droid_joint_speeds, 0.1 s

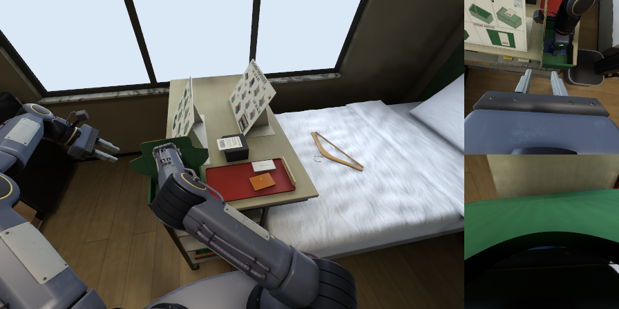R joints -52 87 -52 56 41 65 12, 542 113 18, 0 0 -100, 3 -100 0, 78. L joints 23 48 13 46 8 90 -103, 601 301 220, 2 -61 -79, -100 -3 0, 40. Torso joints 534. Base. Head -12 47. Camera 52 -14 727, 67 -14 -73, -21 -98 0

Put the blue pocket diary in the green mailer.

[0.00, 0.00, 0.00, 0.00, 0.00, 0.00, 0.00, 0.15, 0.00, 0.00, 0.00, 0.00, 0.00, 0.00, 0.00, 0.64, 0.000, 0.000, 0.000, 0.00, 0.00, 0.00]
